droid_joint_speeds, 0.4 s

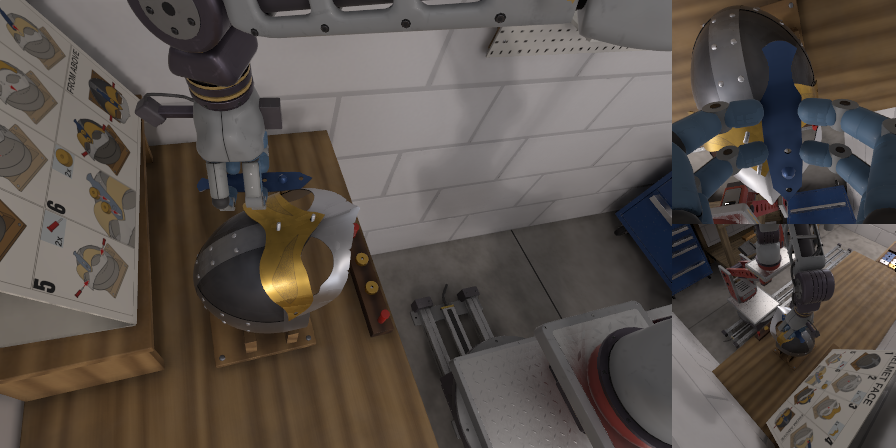R joints 33 39 73 -4 74 70, 787 -360 287, -12 0 -99, -21 -98 2, 23, tips 19 -21 130, 18 18 130, -18 20 131, -18 -21 131. Torso joints 452. Base. Camera 821 -40 702, -26 -49 -83, -95 26 15

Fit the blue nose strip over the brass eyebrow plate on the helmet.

[-0.06, -0.08, 0.24, -0.02, -0.15, -0.38, 0.94, 0.000, 0.000, 0.000, 0.000, 0.000, 0.000, 0.000, 0.000, 0.000, 0.000, 0.000, 0.000, 0.000, 0.000, 0.000, 0.000]
